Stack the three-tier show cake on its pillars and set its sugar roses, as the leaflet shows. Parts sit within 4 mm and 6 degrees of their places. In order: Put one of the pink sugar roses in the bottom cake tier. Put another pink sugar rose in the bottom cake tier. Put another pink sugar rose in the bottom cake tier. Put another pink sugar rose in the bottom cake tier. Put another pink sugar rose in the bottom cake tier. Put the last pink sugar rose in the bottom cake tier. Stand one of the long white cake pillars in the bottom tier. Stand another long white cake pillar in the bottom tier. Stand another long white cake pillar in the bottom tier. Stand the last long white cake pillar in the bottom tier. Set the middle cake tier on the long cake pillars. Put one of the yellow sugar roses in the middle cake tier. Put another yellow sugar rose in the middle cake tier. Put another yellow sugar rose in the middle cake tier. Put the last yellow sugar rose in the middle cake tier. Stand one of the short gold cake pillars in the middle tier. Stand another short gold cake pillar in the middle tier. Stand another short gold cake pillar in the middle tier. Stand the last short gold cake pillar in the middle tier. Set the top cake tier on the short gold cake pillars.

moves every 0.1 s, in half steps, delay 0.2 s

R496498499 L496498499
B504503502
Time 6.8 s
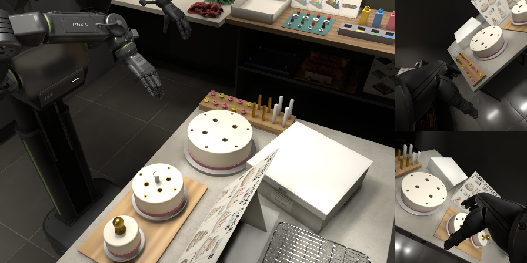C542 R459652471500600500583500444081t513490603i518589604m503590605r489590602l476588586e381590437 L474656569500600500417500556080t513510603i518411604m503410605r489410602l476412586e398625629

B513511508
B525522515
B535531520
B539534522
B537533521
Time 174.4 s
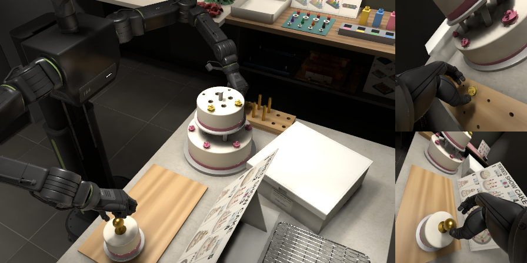C542 R445688382500600500591500540044t513511604i520567605m505568605r492534556l482532550e355638396 L532708527500600500449500586032t512483604i520439605m506439605r492466556l482467550e483647609

hold
L498498500
L499496498
hold
L498498500
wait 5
L497510503
L495522503
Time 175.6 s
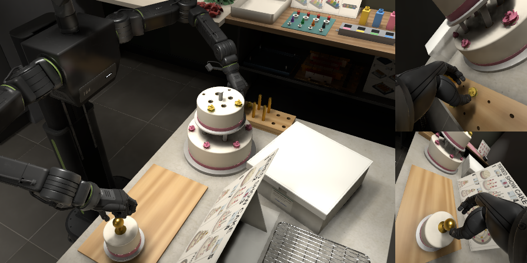C542 R445688382500600500591500540044t513511604i520567605m505568605r492534556l482532550e355638396 L532708526500600500449500586032t512483604i520439605m506439605r492466556l482467550e483647609

L495532503
L498536501t500497500i500502500m500502500
L498536501t500495500i500505500m500504500
L498532501m500504500
L498522501t500496500i500505500m500504500
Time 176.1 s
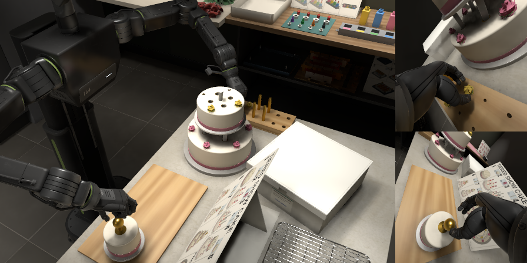C542 R445688382500600500591500540044t513511604i520567605m505568605r492534556l482532550e355638396 L532713526500600500449500586029t512482604i520440605m506440605r492466556l482467550e484648608

Lt500496500i500505500m500504500
Lt500501500i500505500m500499500
Lt501494498i499502499m500502499r500500499
Lt502487496i499504498m499505498r500500497l500500498
Lt502486496l501500498
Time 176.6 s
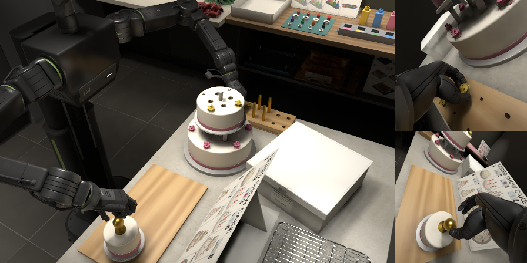C542 R445688382500600500591500540044t513511604i520567605m505568605r492534556l482532550e355638396 L532717526500600500449500586022t512479605i520445606m506443605r492466556l482467550e484649607

Lt501489498
Li499505499r500500498l501499498
L498488501r500500498
L498470501t500489497m500506498r500500498l500500498
L498446501
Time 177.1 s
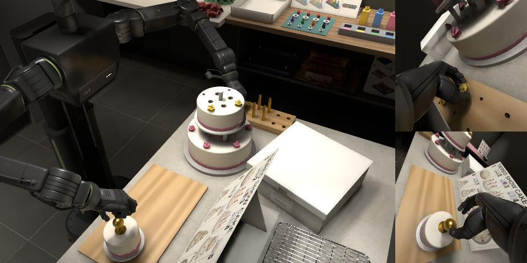C542 R445688382500600500591500541044t513511604i520567605m505568605r492534556l482532550e355638396 L532717526500600500449500586020t513477604i520445605m505443605r492466552l483467547e484649607

L498428501r500500498l500500498
L495408497500498500500
L492388492500496500500e495468505
L486372484500494502500i499506498r500499498l500499499e500464498
L479366476500490502500t501487496i499507498m500507498e504458491
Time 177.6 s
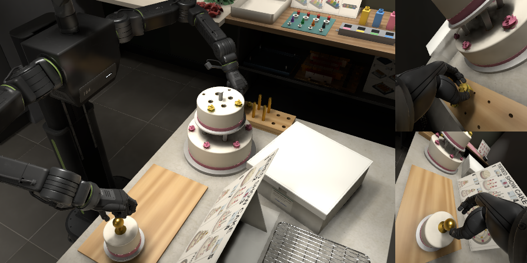C542 R445688382500600500591500540044t513511604i520567605m505568605r492534556l482532550e355638396 L532704526500600500449500586020t512476604i520445605m505443605r492466550l482467544e483647609

L470366464500486502500t501485495i499508498m500508497l500499499
L462372453500482500500t501484495r500499499
L455378443500480500500l500499499
L448386435500476500500
L441396425500472500500r499499499e526438438
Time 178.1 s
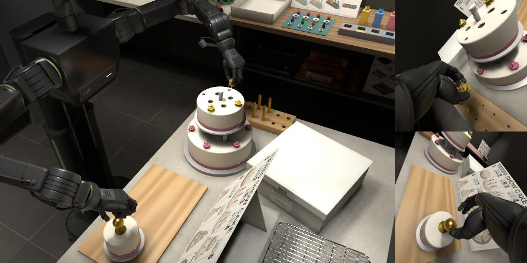C542 R445688382500600500591501540044t513511604i520567605m505568605r492534556l482532550e355638396 L527677519500600500441500581019t512476604i520445605m505444605r492465548l482465543e483639608

L434408417500468500500e528432422
L429424408500466500500e521412410
L422438400500464500500e510394397
L424462402500464500500e495386391
L428490411500466500500e484394393
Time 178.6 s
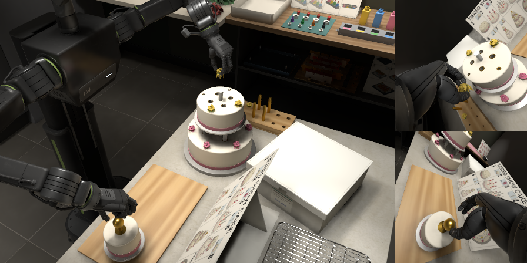C542 R445688382500600500591501540044t513511604i520567605m505568605r492534556l482532550e355638396 L514657502500600500425500566019t512476604i520445605m505444605r491464547l482465543e488626595

L445516432498474500500e479418412
L467536461498484500500e484448440
L485538486e489472468
L496526501
hold
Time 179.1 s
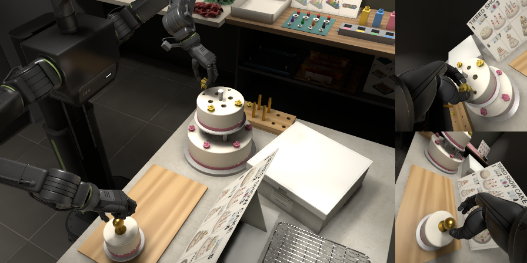C542 R444688381500600500591500540044t513511604i520567605m505568605r492534556l482532550e355638396 L502657486500600500413500550019t512476604i520445605m505444605r491464547l482465543e486606575

L499504504500500500500
hold
hold
Lt500485495
L499498504
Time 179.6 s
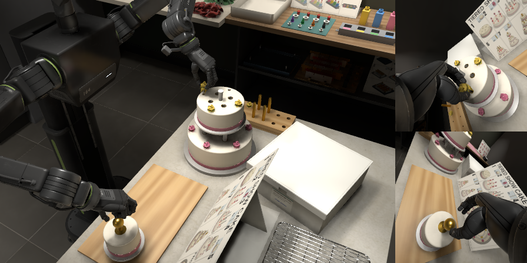C542 R445688381500600500591500541044t513511604i520567605m505568605r492534556l482532550e355638396 L501660486500600500413500549019t512476604i520445605m505444605r491464547l482465543e485604574

L499498506
L499498506
hold
hold
hold
hold
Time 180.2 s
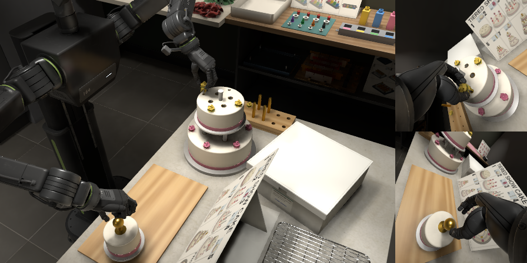C542 R445688381500600500591500540044t513511604i520567605m505568605r492534556l482532550e355638396 L501660486500600500413500550019t511476604i520445605m505444605r491464547l482465543e485604574

hold
L500502502
L500504500
L500508500
L500512502
L498512501
L497512503
L500512502
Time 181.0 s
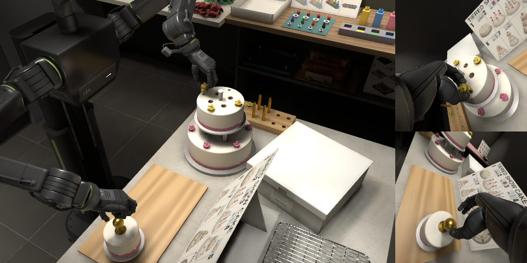C542 R445688381500600500591500540044t513511604i520567605m505568605r492534556l482532550e355638396 L502661486500600500413500549019t511476604i520445605m505444605r491464547l482465543e486605574

L499514504
L499514504
L499514504
L499514504
L499512504
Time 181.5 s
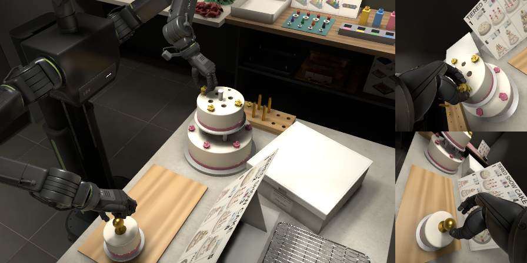C542 R445688381500600500591500540044t513511604i520567605m505568605r492534556l482532550e355638396 L501664486500600500413500549019t511476604i520445605m505444605r491464547l482465543e486606573

L499510504t501492498i499504499m500504498
Lt501500500i500501500m500501500
Lt500501500i500499500m500499500
Lt500501500i500498500m500498500
Lt500501500i500497500m500497500
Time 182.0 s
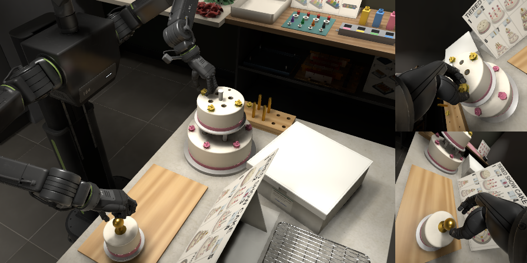C542 R445688381500600500591500540044t513511604i520567605m505568605r492534556l482532550e355638396 L501667486500600500413500550020t511477604i520445605m505443605r491464547l482465543e487607573

Lt500502500i500497500m500497500
Lt500503500i500497500m500497500
Lt500503500i500497500m500499500r500500501l500501501
Lt501503500m500499500r500502505l500502504
Lr500501504l500501503
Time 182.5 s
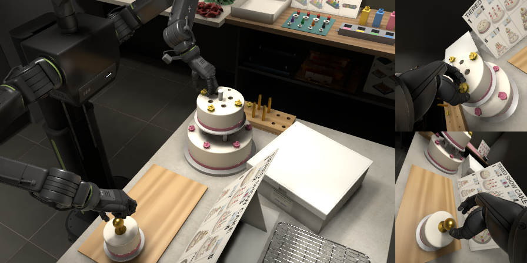C542 R445688381500600500591500540044t513511604i520567605m505568605r492534556l482532550e355638396 L502667486500600500413500549027t511480604i520441605m505439605r491464547l482465543e487607573

Li500499500l501502503
Lm501500500r501502503l501501504
hold
Lr500501503
hold
